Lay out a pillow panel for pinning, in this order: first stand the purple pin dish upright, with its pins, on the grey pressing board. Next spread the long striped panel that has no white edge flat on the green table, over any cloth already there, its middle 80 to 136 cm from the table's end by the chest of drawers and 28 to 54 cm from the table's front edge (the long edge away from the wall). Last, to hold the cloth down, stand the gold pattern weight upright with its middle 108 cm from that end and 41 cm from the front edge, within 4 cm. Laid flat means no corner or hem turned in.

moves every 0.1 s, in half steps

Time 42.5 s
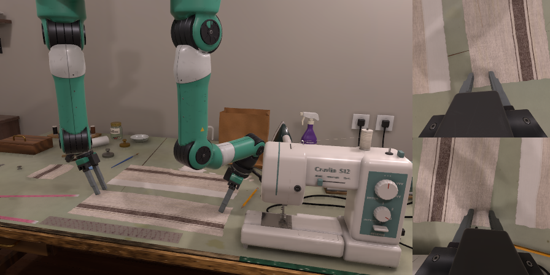C515 R519631498464593510527500596036e497565454 L406631530536593490473500404035e406565482

R501508502 L501510502
R501508504500500500490 L499510502501500502490
R501508504499500498490 L499510504500500500490
R500508506499500498490 L499510504500500500490
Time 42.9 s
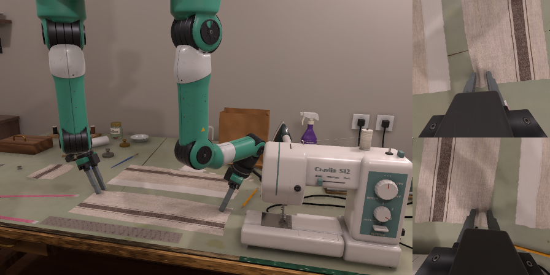C515 R520631498464593510527500596026e497565455 L405631530536593490473500404017e406565483

R500508506 L502510506
R500508508502500499490 L502510506502500501492
R500508508
R498508507500500500492 L501510504
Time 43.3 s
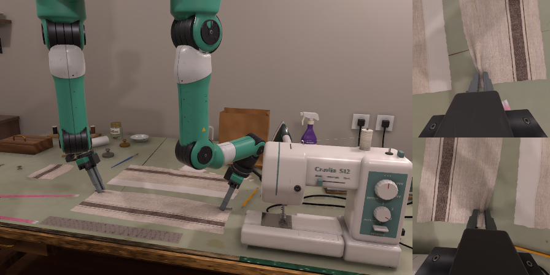C515 R520631499464593510527500596016e498565455 L405631531536593490473500404008e406565483

R498508507500500500492 L502510506
R498508507 L502510508
R498508509
R498508509 L501510510
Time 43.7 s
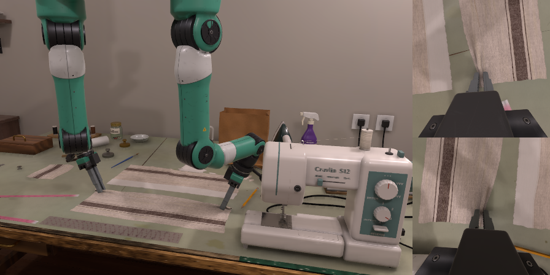C515 R520631500464593510526500596009e498565455 L405631531536593490473500404008e405565484

R498508509
R498506509 L500508508
R498500509 L502502508
R496492509 L502494508
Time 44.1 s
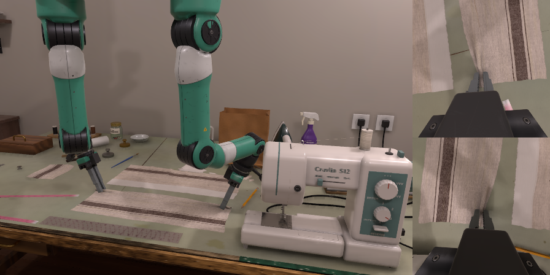C515 R520631501464593510527500596009e499565456 L406631532536593490473500404008e405565484

R495480510 L505482509
R493470512 L507470508
R494462516504500499500 L506462513504500499500
R495462520508500498500 L504462515506500498500
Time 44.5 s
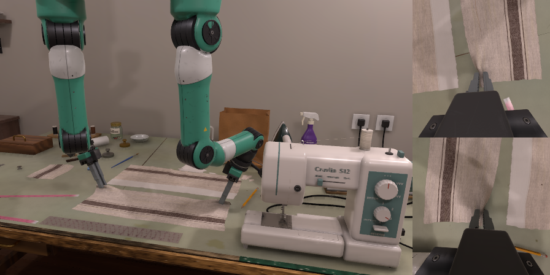C515 R519626503464593511526499596009e498565456 L406626534536593491473501404008e405565484

R498472515 L503472512
R498484509 L502484508504498499500
hold
hold
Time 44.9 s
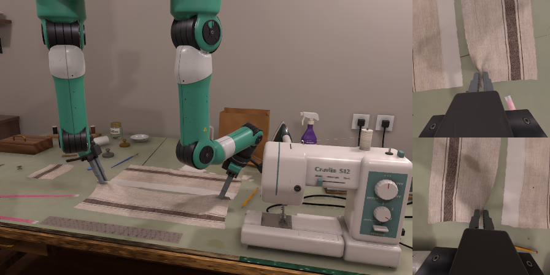C515 R519623505465593513527497596009e498565455 L407623535536593493474503404008e405565484

L500500500499500498500
hold
hold
hold
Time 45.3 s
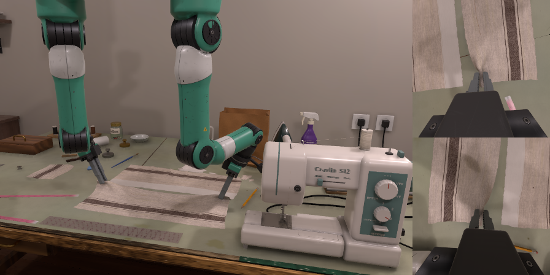C515 R519623505465593513527497596009e498565455 L407623535537593493474503404008e405565484

R501480516508498498500 L499480513510500497500
R502460535513498496500 L500460529517500495500
R502442556519498493500 L499444548523498493500
R502440572519498493500 L499440563521498494500
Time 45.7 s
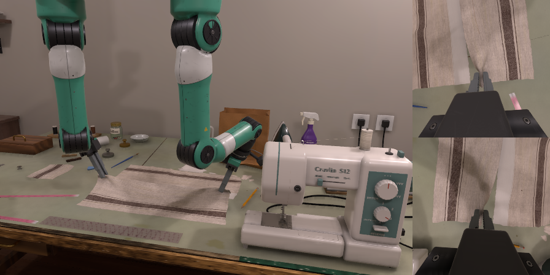C515 R519617510467593519525489596009e499565456 L407617540539592501474512404008e405565484

R502448585515498496500 L499448577517496493500
R503462595510496497500 L500462585
R501484598502496501500 L501484589499496498500
R504504599494496502500 L501506589490498503500
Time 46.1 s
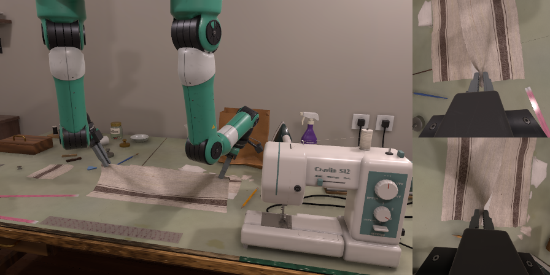C515 R519611525468592522523485596009e504565462 L407612553541591506476517404008e402565493

R503522597488498503500 L500524587485498504500
R504534593485498504500 L499536584481498506500
R504548584483498507500 L498550573479496508500
R503558574483498505500 L497560563481496507500
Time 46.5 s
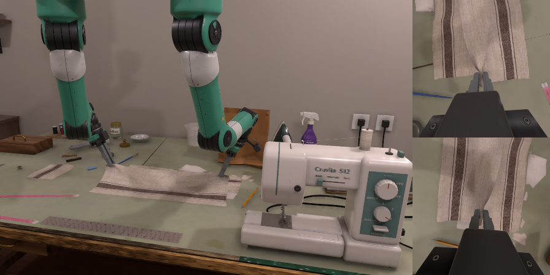C515 R520616538466593515522493597009e512561478 L407617565539592498477507403008e398561509

R505566559485498504500 L498566551485496506500
R506566542 L496566537
R508560527 L493558525
R507550517498500501503 L494546514501500502503
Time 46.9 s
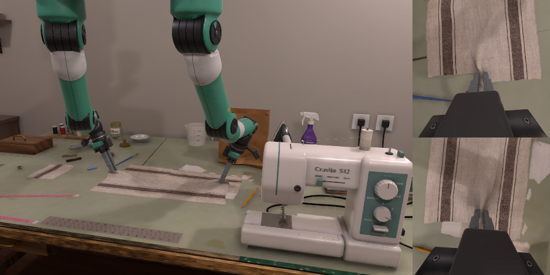C515 R521626547463593508521500598009e517555490 L406627572537593492478500402008e396557521

R505534511 L495530510
R504518507499500498514 L496516507501500502514
R504506507 L498506507
R502502506501500498511 L500502506500500500511
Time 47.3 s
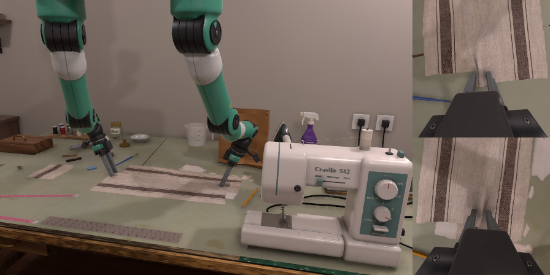C515 R521630548464593508521500598030e519552493 L405631574536593492478500402029e396555523

R501502510 L500502508
R501502510500500500510 L500502508500500500510
R499502513 L501502510
R499502511 L501502510
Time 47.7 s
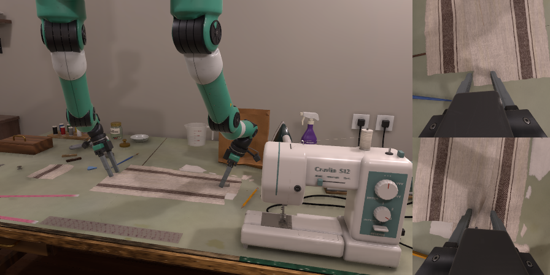C515 R522631550464593508521500598044e519551495 L406631575536593492478500402043e395554525

R499502511
L500502506
hold
R501502502 L501502502
hold
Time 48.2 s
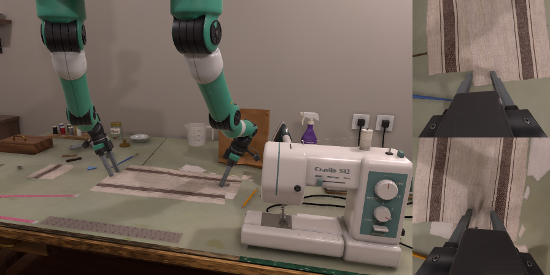C515 R521631551464593507521501598044e520550497 L406631576536593492478500402043e395553526

hold
hold
R500478500502500499500 L500478500
R501450502504500499503 L500450500502498499503
R500414500508500498500 L500414500506498498500
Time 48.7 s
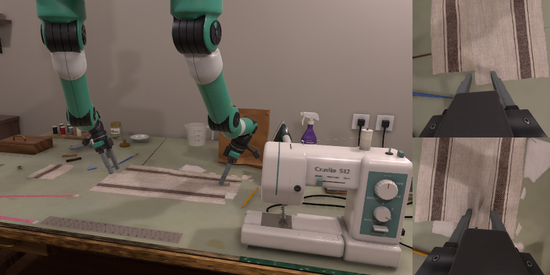C515 R522628551464593508521500598044e519551496 L406628577536593492478500402044e395554525

R499396498510500497500 L498396499510496497500
R497416497508500498500 L481414506510484497500
L457446510504470499500
R498482499 L438476516500454500500
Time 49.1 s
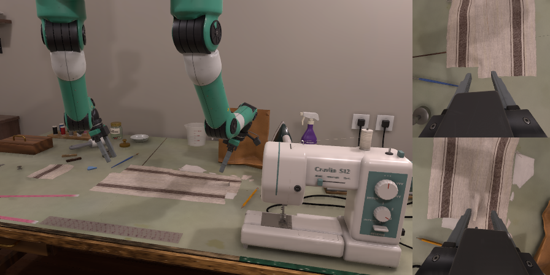C515 R521614551466593512521495598047e516555490 L402614577537593500489505401046e395557520

L426486519499446502500
L422490518499442502500
L419490515499442502500
L416490512498442501500
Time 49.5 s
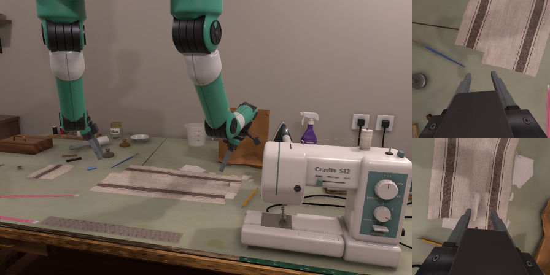C515 R521614551465593512521495598047e517554490 L389612580535593511520504402046e391557519

L415490510498442501500
L414490506500442500500
L415490502500442500500
L414488498500442500500
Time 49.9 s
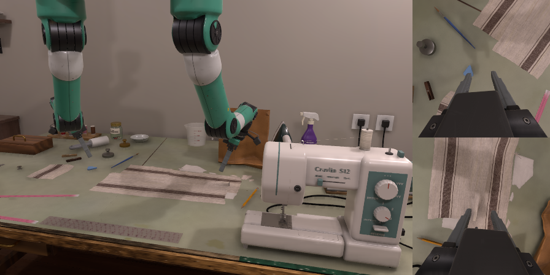C515 R521614551465593512521495598047e517554491 L377610581530593520547504412046e387557517

R500500500500500500503 L413488496500442500503
L413488494500442500500
L412488490501442498500
L413488486501442498500
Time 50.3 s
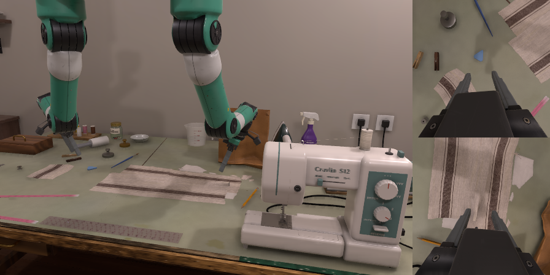C515 R521614551465593512521495598050e517554491 L362608580522593530576503435049e384557515

L412486484501440498500
L411486480503442497500
L412484478503442497500
L413484471503442497500
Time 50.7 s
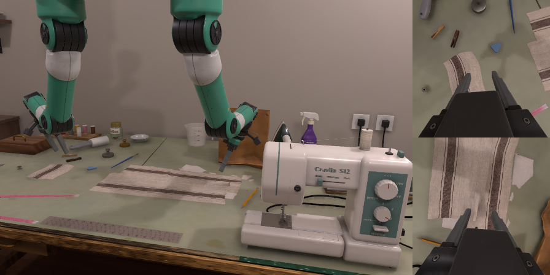C515 R521614551465593512521495598050e517554491 L347606577513592537593502462049e380557512

L416484470503444497500
L425486472505450496500
L439490476505460496500
L462494484503474497500
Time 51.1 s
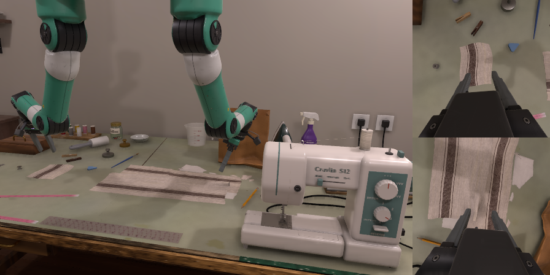C515 R521614551465593512521495598050e517554491 L336604573505591542599500488049e378557509

L481496491
hold
hold
hold
B501501499
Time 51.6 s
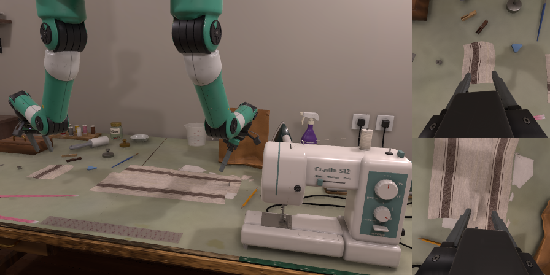C515 R521614551465593512521495598050e517554491 L334603572504591542600500492049e377557508

B503504493
B508512482
B515521467
B522530454
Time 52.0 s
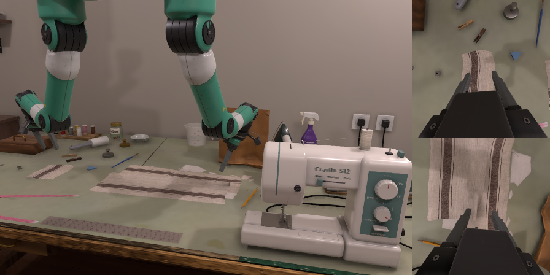C515 R522614552466593514528495596050e514554492 L337603585506591542599500486049e376557516

B527536442
B531542434
B535546427
B538548422
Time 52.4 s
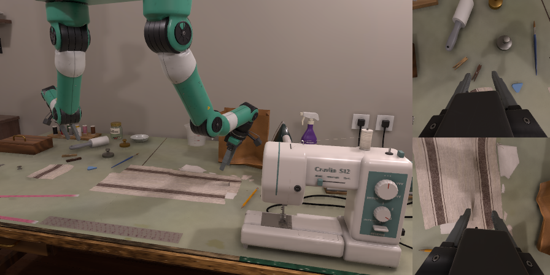C515 R524614555469593521546495589050e506555497 L349603623514591540594500467049e374557546

L501500502 B539549420
B538549421
B536547425
B533543431
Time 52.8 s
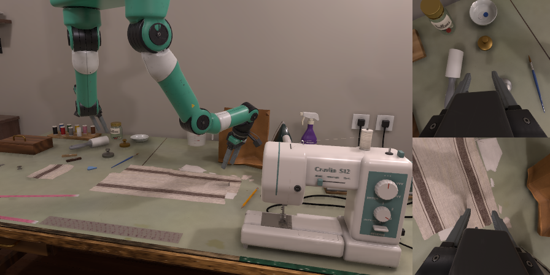C515 R527614559474593527562495578050e497555506 L368603660522591536586500449049e380557584

B528537440
B523531450
B517523462
B511515476
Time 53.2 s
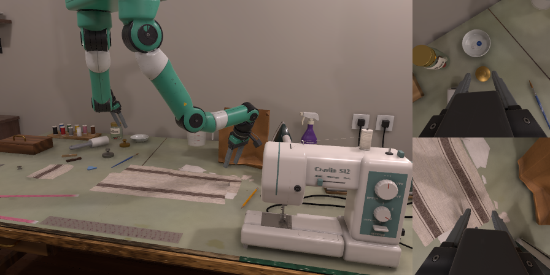C515 R531614560479593530574495567050e492554513 L390603686527591532577500436049e388557607

B505506490
hold
hold
hold
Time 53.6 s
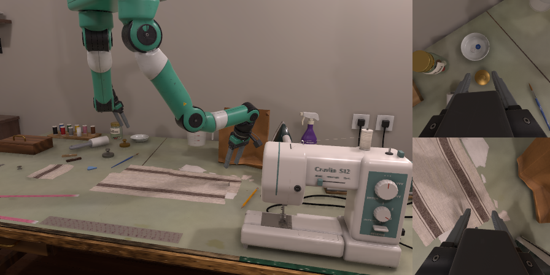C515 R531614560479593530574495567050e492554514 L391603686528591532576500435049e389557610

hold
hold
hold
L498522499503500497500
L496544499505500496500
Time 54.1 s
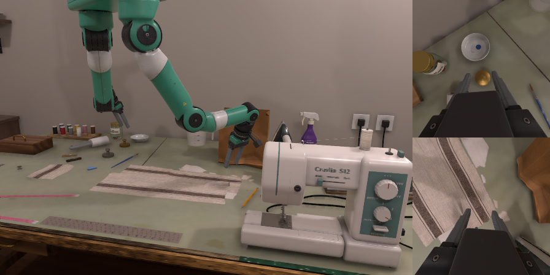C515 R531614560479593530574495567050e492554514 L391605687528590533576500435049e389557609

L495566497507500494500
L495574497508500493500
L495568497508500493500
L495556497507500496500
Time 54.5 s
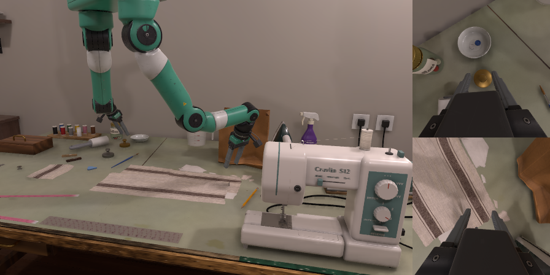C515 R531614560479593530574495567050e492554514 L390615686531588536576500435049e389558607

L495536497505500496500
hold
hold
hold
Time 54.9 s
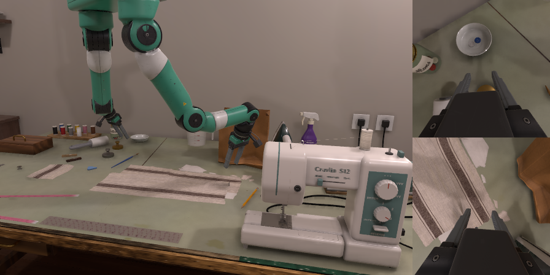C515 R531614560479593530574495567050e492554514 L390619686533586538576500435049e388558606

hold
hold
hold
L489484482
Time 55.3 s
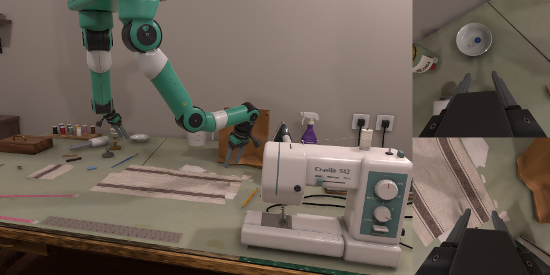C515 R531614560479593530574495567050e492554514 L390619686533587538576500435049e388559606

L474470462
L457470439
L450486429
L457510438
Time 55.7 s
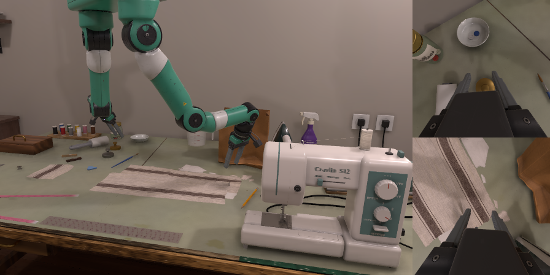C515 R531614560479593530574495567050e492554514 L383615677532586538576500435049e388561600

L470528455500502500500
L485528475
hold
hold
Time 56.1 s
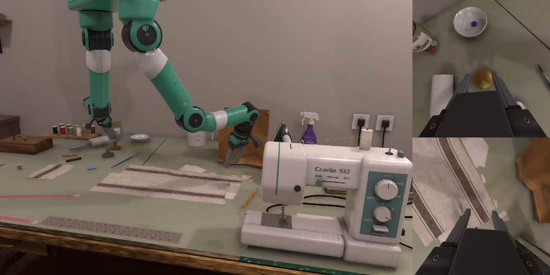C515 R531614560479593530574495567050e492554514 L381619673533586538575500434049e388562596

hold
hold
L498512499
L497524497500500500496
L497530497
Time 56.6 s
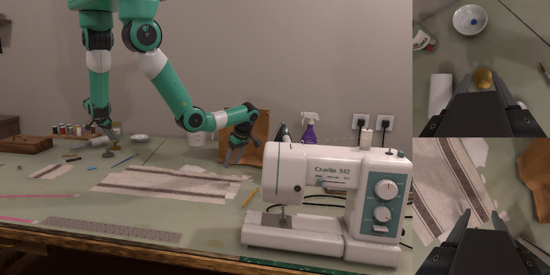C515 R531614560479593530574495567050e492554514 L380621672533586538575500434049e388562596

L499530498500500500486
L500524500
L500518500500500500464
hold
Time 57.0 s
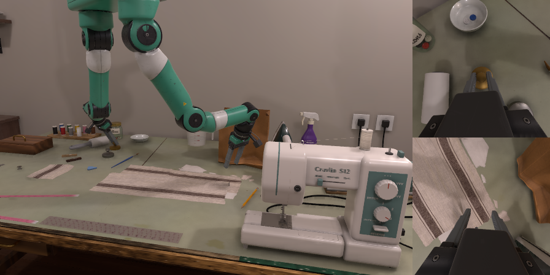C515 R531614560479593530574495567050e492554514 L380625672533586538575500434023e387562596

L500506500
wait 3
L501488498
L507472494498502501500
L526450482500510500500
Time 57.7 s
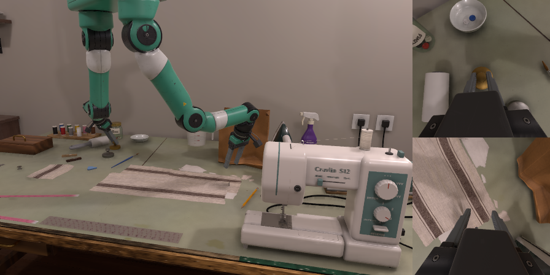C515 R531614560479593530574495567050e492555514 L381623671533587537575500434023e388562596

L547438470500518500500
L578442446500530500500
L602454427500540500500
L618470412500546500500
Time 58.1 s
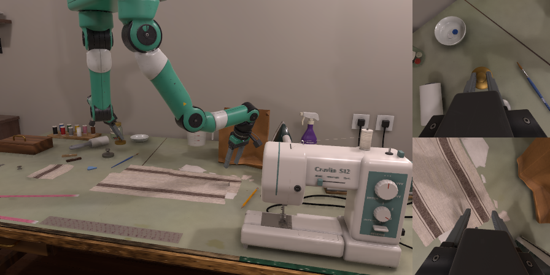C515 R531614560479593530574495567050e492554514 L393614663538587532564500423023e392564590

L624484402501550498500
L624494397499550498500
L623498394499550498500
L620498388499550498500
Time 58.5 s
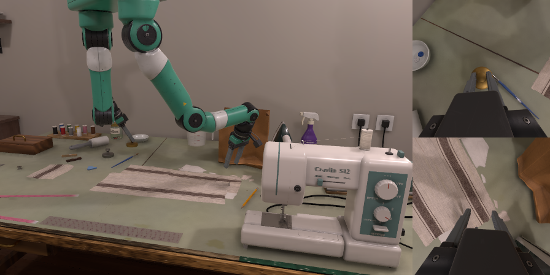C515 R531614560479593530574495567050e492554514 L410613649544587522544500410023e398565578

L614498384499550498500
L609498379499550498500
L604498376499548498500
L601496373499548498500
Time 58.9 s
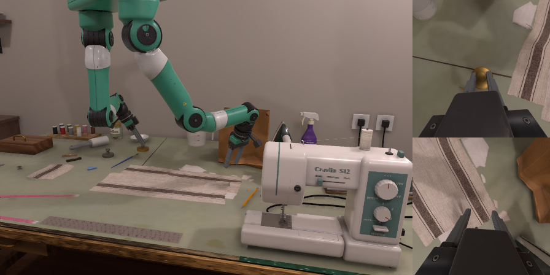C515 R531614560479593530574495567050e492554514 L430614628548587508515500401023e398564565

L598496370499548496500
L592496365499550496500
L585498363499550496500
L580498360499550498500
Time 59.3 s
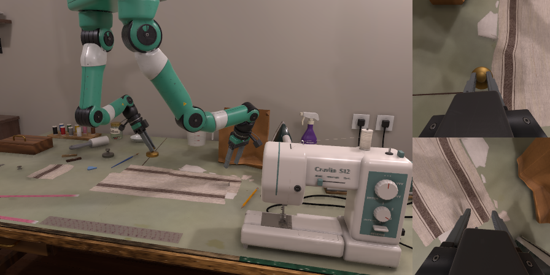C515 R531614560479593530574495567050e492554514 L443613609549587496492500400023e390562557

L576498359499550498500
L573496356499550498500
L568496353499550498500
L560496349497552497500
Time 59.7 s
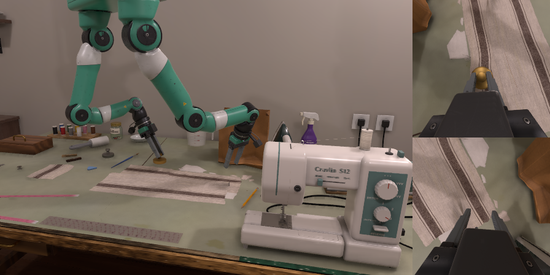C515 R531614560479593530574495567050e492554514 L455614587546587483465501406023e378561562

L556496348497552497500
L550502350498552499500
L548506357498550499500
L539516370498546499500
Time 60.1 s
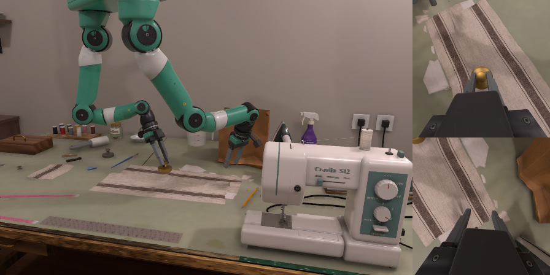C515 R531614560479593530574495567050e492554514 L464615561539587470438500422023e379563574

L532526387498540499500
L522538412498530499500
L515546437498522501500
L508544464
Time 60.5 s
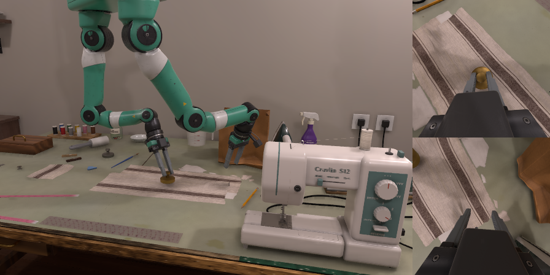C515 R531614560479593530574495567050e492554514 L468621547533587463426500433023e387564578

L505538480500508500500
L502524491
hold
L500506500
hold
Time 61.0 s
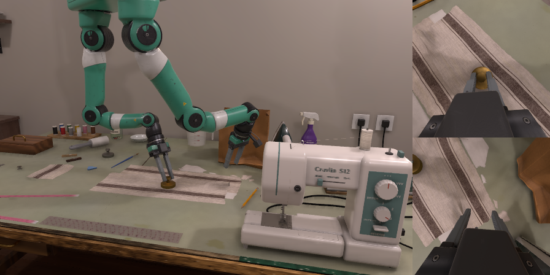C515 R531614560479593530574495567050e492554514 L468624545533587462424500435023e389564578

hold
hold
L499506498500500500532
hold
hold
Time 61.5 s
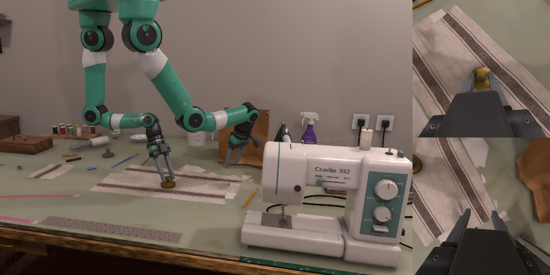C515 R531614560479593530574495567050e492554514 L468625545533587462424500435038e389565578

L502502499
hold
hold
hold
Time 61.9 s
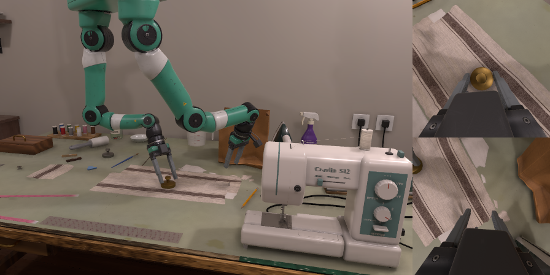C515 R531614560479593530574495567050e492554514 L469625545533587462424500435055e389565578

L498498501
hold
L498496501
L500486500
L500468500
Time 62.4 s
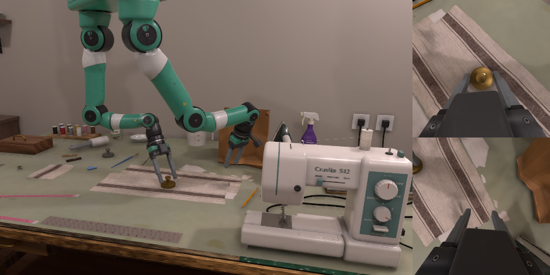C515 R531614560479593530574495567050e492554514 L468625545532587462424500435055e389564578

L502444499
L500420500
L500404500
L500392500
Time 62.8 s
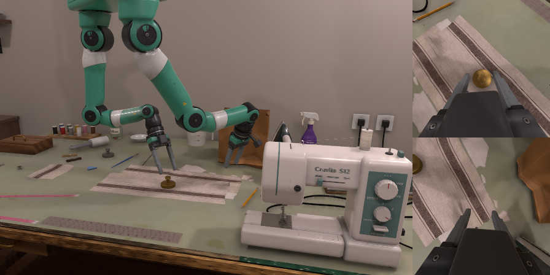C515 R531614560479593530574495567050e492554514 L468614545533587462424500435055e389564578

L502396499
L502406499
L500432500
L500460500
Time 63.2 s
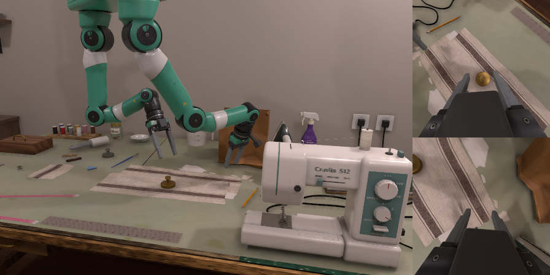C515 R531614560479593530574495567050e492554514 L469598545533587462424500435055e393565577

hold
hold
hold
hold
hold
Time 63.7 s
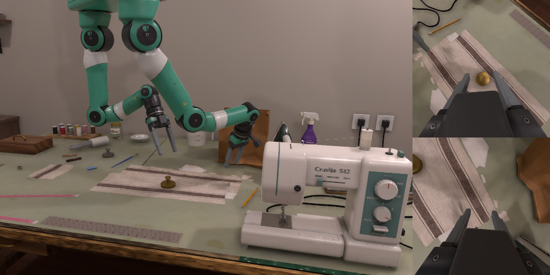C515 R531614560479593530574495567050e492554514 L469596545533587462424500435055e394565577

R499502498500510500482 L500508500
R498506499501520502469 L500516500
R495510497501532502500 L500528500
R494514495499538502474 L500534500500500500497
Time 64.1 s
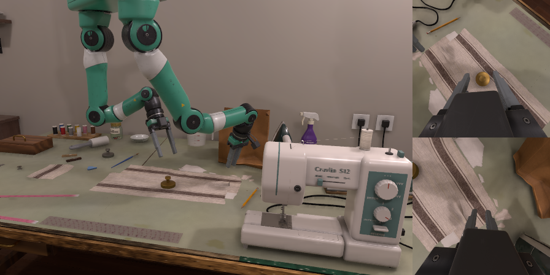C515 R531615560482593533581496558012e490556513 L469599545532587462424500435055e393565577

R494514495499542502500 L501536502
R494514495499544502500 L499538502
R496514495501546502500 L499538502
R496514495501546502500 L499540502
